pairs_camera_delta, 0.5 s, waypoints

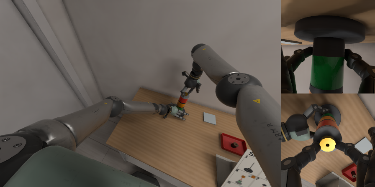R 321 0 737, 1 67 74, 89 -34 30, 24, tips 0 -22 145, 23 77 145, 0 19 146, -23 85 143. L 315 129 877, 74 9 67, -47 -65 60, 51, tips 0 36 144, 23 -90 140, 0 -33 147, -23 -79 145. Base. Camera 777, 0 -68 -74

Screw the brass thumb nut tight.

R: position x=+0 y=-1 z=+0 rotation rx=+0.4 ry=+7.7 rz=+8.5 grip=+9 thumb thumb_x=+0 thumb_y=-4 thumb_z=+0 index index_x=+0 index_y=+5 index_z=-2 middle middle_x=+0 middle_y=+6 middle_z=+0 ring ring_x=+0 ring_y=+2 ring_z=-1 | L: position x=+0 y=+0 z=+0 rotation rx=+0.1 ry=+0.0 rz=+0.3 grip=-14 thumb thumb_x=+0 thumb_y=-19 thumb_z=-4 index index_x=+0 index_y=+0 index_z=+0 middle middle_x=+0 middle_y=+32 middle_z=-10 ring ring_x=+0 ring_y=+0 ring_z=+0 | base forward=+0 left=+0 turn_left=+0.0
